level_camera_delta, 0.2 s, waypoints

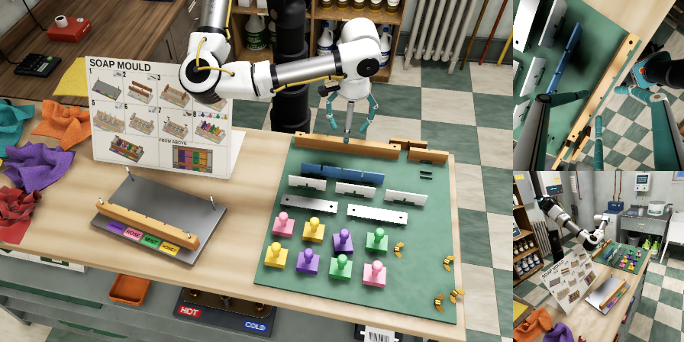R 197 838 827, 0 100 0, 24 0 97, 62, tips 0 -27 199, 37 22 200, -37 22 200. Base. Camera 914, -5 76 64, 100 6 0

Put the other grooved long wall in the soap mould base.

R500521500500500500501t500500500i500501500m500500500 B500500500
